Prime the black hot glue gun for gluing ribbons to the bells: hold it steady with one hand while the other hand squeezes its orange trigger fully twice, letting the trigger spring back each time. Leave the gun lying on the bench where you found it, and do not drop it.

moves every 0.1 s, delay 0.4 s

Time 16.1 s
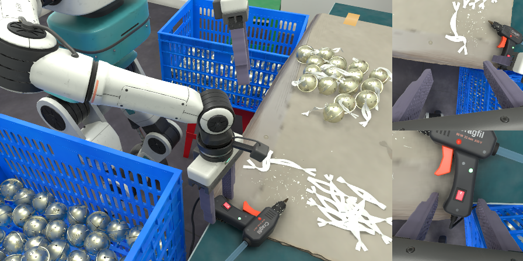C544 R512662357507600495444500417064e438566356 L526611410518594471486473405086e527544503

R504457501e499480503
R505464502e501486503
R505474502e502491503
R503486501e502494502
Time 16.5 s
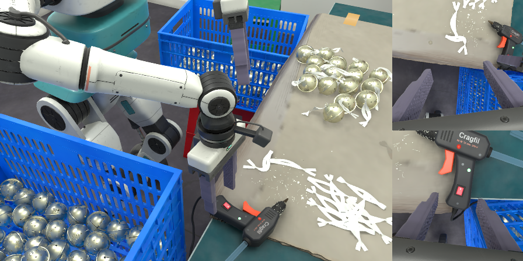C544 R512651357507600495444500417064e436561356 L526611410518594471486473405086e527544503

R501495500
R500499500
hold
hold
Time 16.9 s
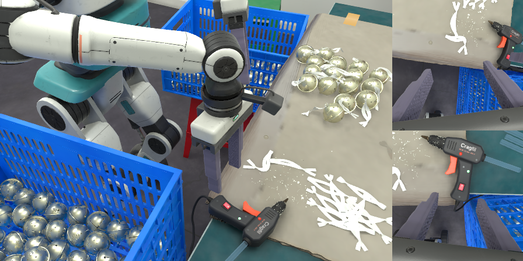C544 R514635358507600495444500417064e435554357 L526611410518594471486473405086e527544503

hold
hold
hold
hold
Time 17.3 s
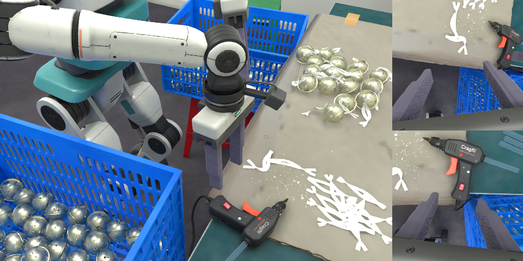C544 R514633358507600495444500417064e436554357 L526611410518594471486473405086e527544503

hold
hold
hold
hold
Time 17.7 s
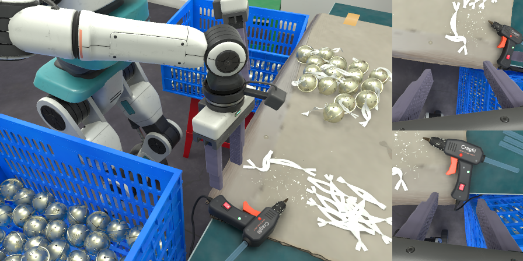C544 R514633358507600495444500417064e436554357 L526611410518594471486473405086e527544503

hold
hold
hold
hold
